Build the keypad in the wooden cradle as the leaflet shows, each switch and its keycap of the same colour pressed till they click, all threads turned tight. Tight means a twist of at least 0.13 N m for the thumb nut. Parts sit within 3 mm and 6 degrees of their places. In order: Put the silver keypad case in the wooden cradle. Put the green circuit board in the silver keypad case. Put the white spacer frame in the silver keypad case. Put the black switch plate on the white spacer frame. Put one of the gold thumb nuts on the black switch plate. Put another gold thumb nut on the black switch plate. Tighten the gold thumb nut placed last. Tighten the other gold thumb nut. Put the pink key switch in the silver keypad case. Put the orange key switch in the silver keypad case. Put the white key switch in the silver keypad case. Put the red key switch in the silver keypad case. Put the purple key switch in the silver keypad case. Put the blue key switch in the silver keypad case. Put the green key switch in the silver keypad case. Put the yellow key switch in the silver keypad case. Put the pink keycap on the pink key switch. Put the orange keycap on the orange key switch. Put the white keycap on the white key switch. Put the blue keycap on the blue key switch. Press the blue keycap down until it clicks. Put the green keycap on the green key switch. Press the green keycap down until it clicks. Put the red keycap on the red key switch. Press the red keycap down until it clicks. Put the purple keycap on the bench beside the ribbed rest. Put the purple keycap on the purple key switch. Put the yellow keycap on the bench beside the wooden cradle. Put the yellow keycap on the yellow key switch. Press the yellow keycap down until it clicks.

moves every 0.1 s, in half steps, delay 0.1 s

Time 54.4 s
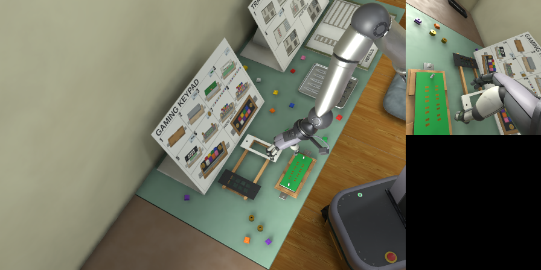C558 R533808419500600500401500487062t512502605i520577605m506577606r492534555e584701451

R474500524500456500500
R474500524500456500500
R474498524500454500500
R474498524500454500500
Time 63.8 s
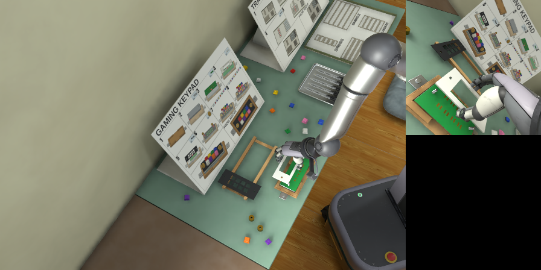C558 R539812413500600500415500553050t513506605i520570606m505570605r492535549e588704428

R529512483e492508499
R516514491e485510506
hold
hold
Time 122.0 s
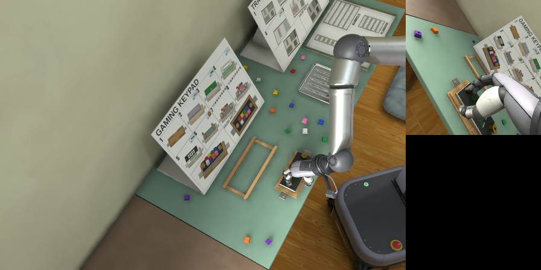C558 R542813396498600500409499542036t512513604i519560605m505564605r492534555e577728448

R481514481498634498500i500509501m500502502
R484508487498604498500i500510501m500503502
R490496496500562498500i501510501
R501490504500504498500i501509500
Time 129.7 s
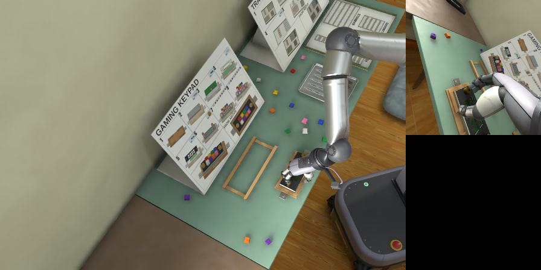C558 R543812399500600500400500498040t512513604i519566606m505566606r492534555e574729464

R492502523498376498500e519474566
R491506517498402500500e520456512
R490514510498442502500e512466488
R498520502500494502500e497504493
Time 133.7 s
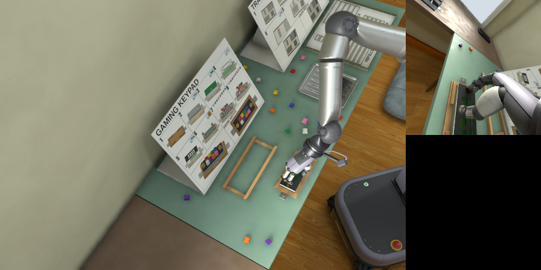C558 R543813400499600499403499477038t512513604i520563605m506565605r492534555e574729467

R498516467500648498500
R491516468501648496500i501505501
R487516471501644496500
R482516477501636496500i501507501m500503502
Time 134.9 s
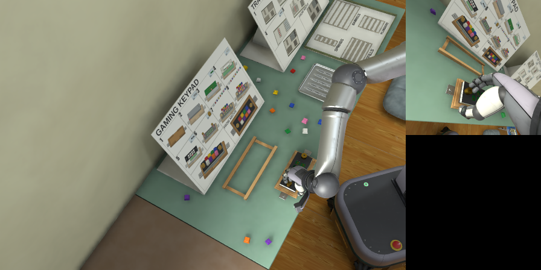C558 R540812394499600500433500574041t512513604i520568606m505567606r492534555e575736445

R517500529500356498500e488456628
R511500530500354500500i500499500
R505498531500354500500
R499498528500360500500
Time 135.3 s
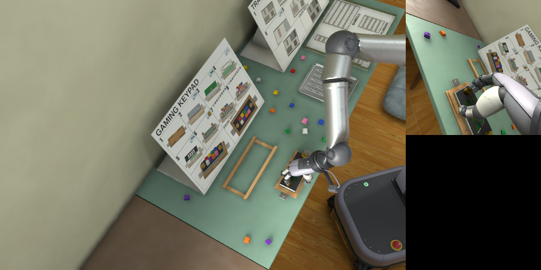C558 R542812399500600500400500496040t512513604i520566606m505566606r492534555e574729468

R494500525500370498500
R490504521500388498500e521460530
R490512512498426502500e515462493
R495518505498474502500
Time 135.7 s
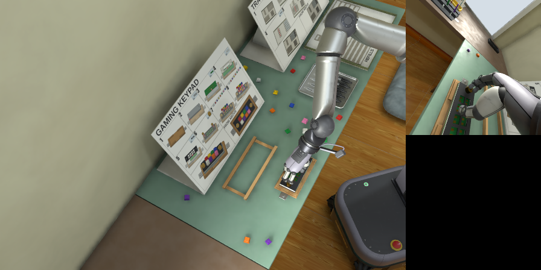C558 R542813403501600501431502428040t512513604i520566606m505566605r492534555e577724477

R507520495500534500500
R514518488500580498500
R514518478500614498500
R511518471500634498500
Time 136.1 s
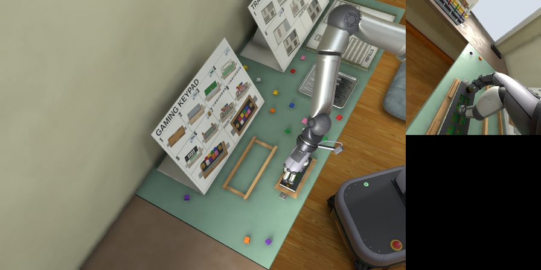C558 R542813403500600499423499436040t512513604i520566605m505566605r492534555e576726477

R506516466500644498500i499501500e487532376
R502516466503650496500i499503500
R496516467501650496500
R489516468501650496500i500506501m501502501
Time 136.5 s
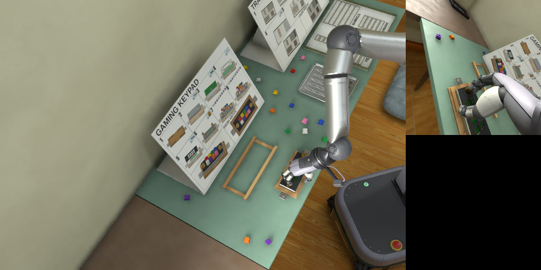C558 R543813397499600499403499525037t512513604i520562604m505564604r492534555e574732453

R484516473500644498500m501503502
R481516479501636496500i500508501m501504502
R482512485499616496500m501504502
R487500492498574498500i500509501m501504502
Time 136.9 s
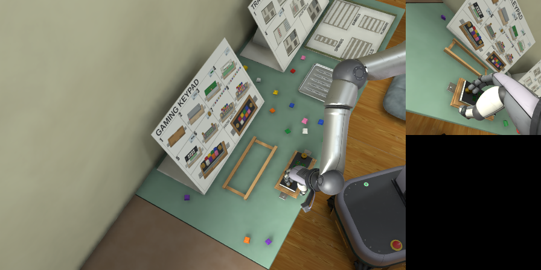C558 R540813392499600501455499589037t512513604i520563605m505564604r492534555e578745434

R496490499498524498500m501504502
R507490507498462500500i500506501
R518492511498416500500i500498500
R526494517500382500500i500495500m500499499
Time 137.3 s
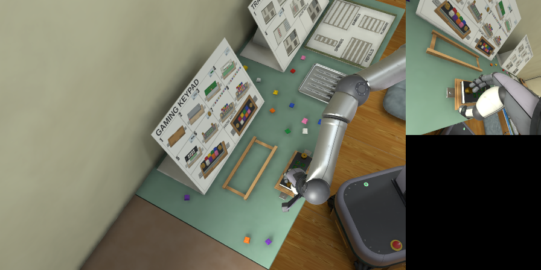C558 R539812392500600500461500592043t512513604i520571606m506568606r492534555e577742437

R527496523500366500500m499498499
R522498526500358500500
R517500529500356498500m500499500e490456630
R511500530500354498500
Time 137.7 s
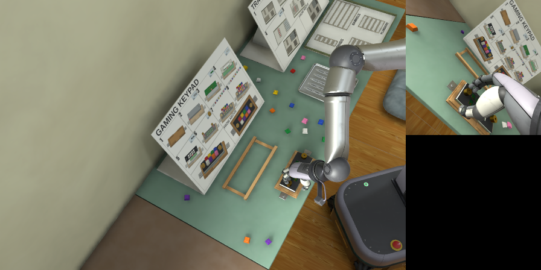C558 R541812396499600500411499545040t512513604i520566606m505567605r492534555e575732451

R505500531500356498500
R499500528500362500500
R494502523500372498500
R491504519498394500500e517470531
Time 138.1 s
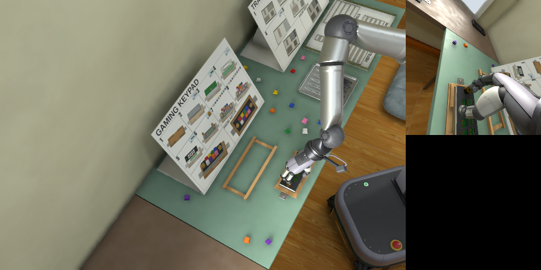C558 R542812402500600501413501451040t512513604i520566606m506566606r492534555e576727477

R490514510498434502500
R497520504498484502500
R507520493500540500500
R513518486500582498500
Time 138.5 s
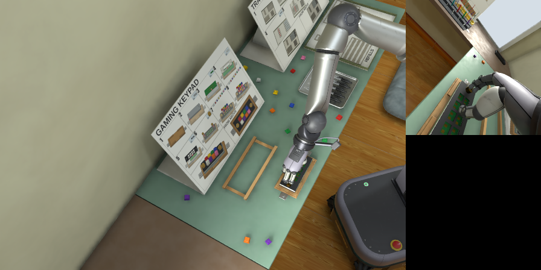C558 R541813403499600499435499424039t512513604i519565605m506565605r492534555e577726479

R514518478501612496500
R511516471501630496500m499500500
R507516469503642496500i500501500
R502516466502648498500e495538361
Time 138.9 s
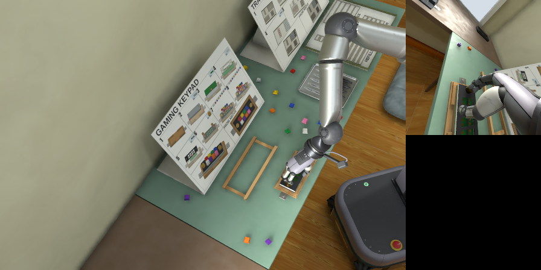C558 R543813400499600498402499480038t512513604i520564605m505565605r492534555e574729466

R496516467502650498500i501504500m500501501e501558364
R489516468501650496500i501505501
R484514473501644496500i501506501
R482514477499636496500i501507501m500502502
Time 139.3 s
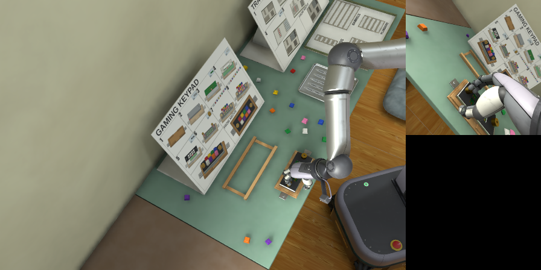C558 R542813395498600500417499555037t512513604i520561604m505564604r492534555e574736448

R483512483498616498500i501508501m500503502
R487500492498576498500i501508501
R496490499498524498500i501507501
R509490506500462498500i501505501
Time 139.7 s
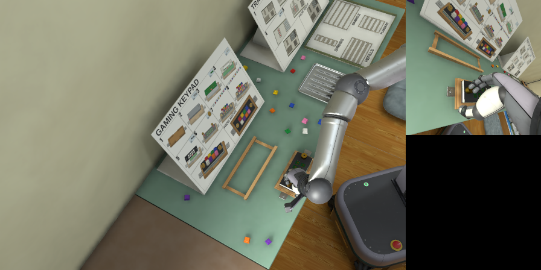C558 R538813392500600500474500597041t512513604i520568605m505566605r492534555e579748432

R518492511500414500500i500498500
R526496517500382500500i499496500m500499500
R527496521500366500500m500499499
R522498526500358498500
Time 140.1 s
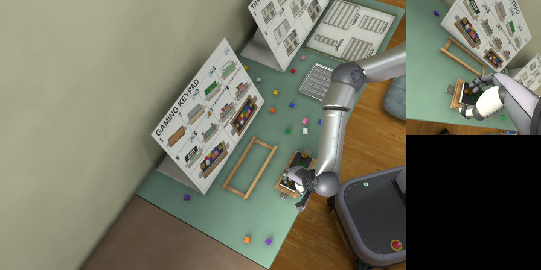C558 R540812394499600500430499572041t512513604i520567606m505567606r492534555e575736446

R517500529500356498500i500499499
R511500530500356498500i500499500
R505500529498356498500
R499500528498362498500e510496619
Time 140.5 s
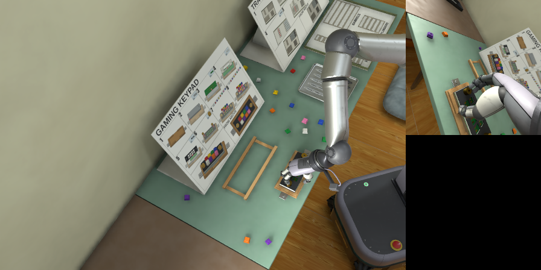C558 R542812398500600500400500503040t512513604i520566605m505566605r492534555e574730463

R494500525500370498500e516482582
R489500518498394500500e522458524
R488496508498434502500e517458495
Re510474488
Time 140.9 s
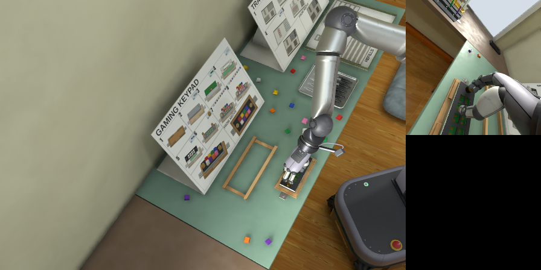C558 R542813404501600501432501426040t512513604i520566606m505566605r492534555e577724477

hold
hold
hold
R502512500
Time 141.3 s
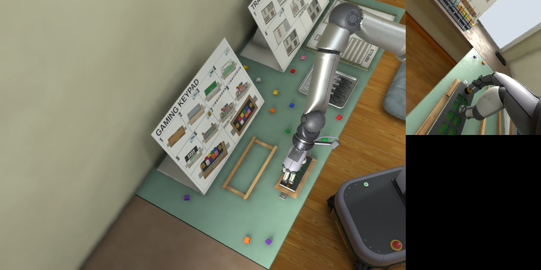C558 R541812403500600500438500422040t512513604i520566606m505566605r492534555e578723477

R504524501500506500500
R509524495500540500500e482546513
R514518488502578498500e478550496
R516518478502612498500
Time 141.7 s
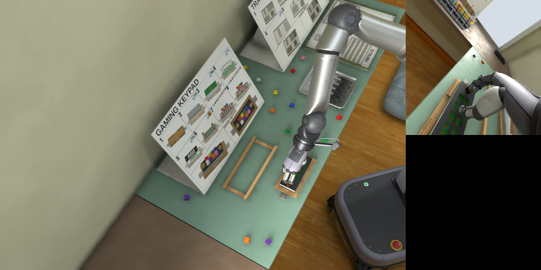C558 R542813403500600499428499430040t512513604i520565605m505567605r492534555e576728478

R513516472502630498500i500501500
R508516467502642498500m500499501
R502516466500646498500
R496516467500648498500i500504501m501500501
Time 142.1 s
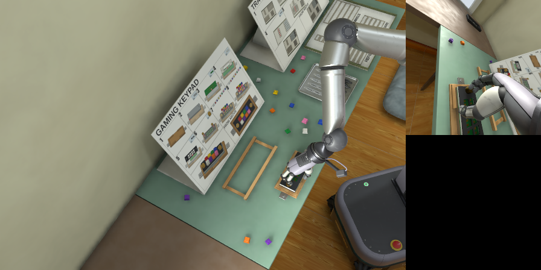C558 R543813398499600499400499501038t512513604i520563605m505565604r492534555e574732460

R491516468501648496500
R487516471501642496500i501506501
R482516475501634496500i501507501m501502502
R481512481499618496500i501507501
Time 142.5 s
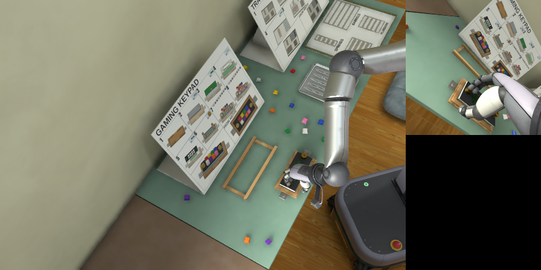C558 R541813393498600500437499578038t512513604i520563605m505565605r492534555e576742439

R486502489498578498500i501507501m501502502
R492492499498528498500
R505490505498466500500i500504500m500501501
R514492511498418500500i500499500
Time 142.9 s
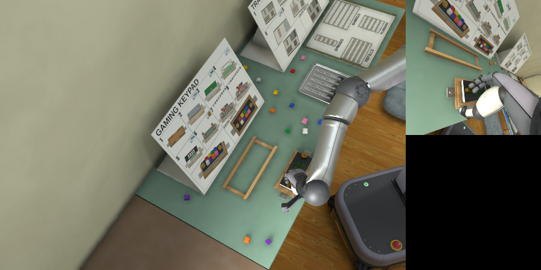C558 R538813392500600501473499596042t512513604i521569606m506566606r492534555e578746433

R524494516498384500500i499496499m499500499e471434597
R525496522500368498500
R522496524500358498500i500498500m500499499
R517498529500356498500
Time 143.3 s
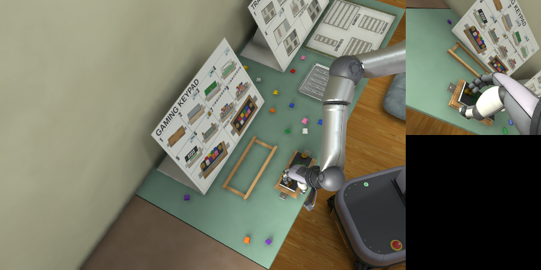C558 R541812395500600500418500557040t512513604i520566605m505566605r492534555e574735451

R513500531500354498500
R507500532498354498500
R499500528498362500500
R494500525498374500500
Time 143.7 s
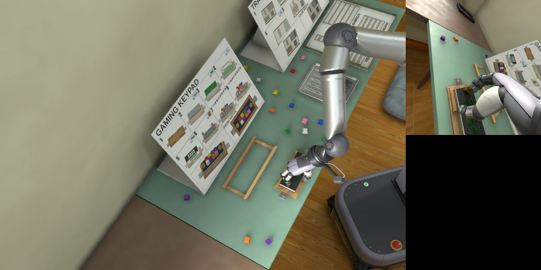C558 R543812400501600500404501472040t512513604i520566606m506566605r492534555e575730474

R489502518500392500500e521462530
R490512512498430502500e513468498
R493520505498474502500e501492492
R505520495500530500500e488526498
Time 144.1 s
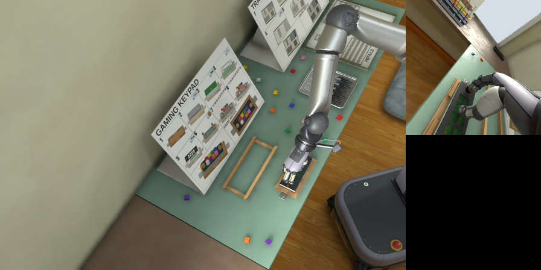C558 R541813403500600500436500423040t512513604i520566605m506565605r492534555e577725478

R512518488502574498500e482538485
R516516480502606498500
R513516474500628498500
R507516469500640498500i499501500
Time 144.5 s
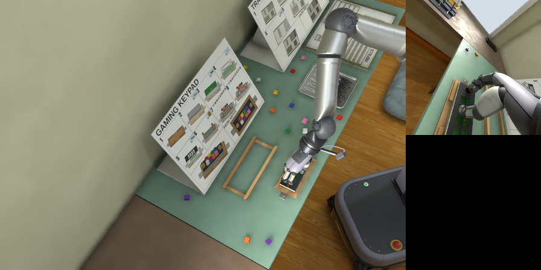C558 R543813401499600499410499457039t512513604i520565605m506566605r492534555e574729472

R502516466500648498500m499500501
R496516467503650496500
R491514468501650496500i499504501
R487514471501646496500i500505501m500502502
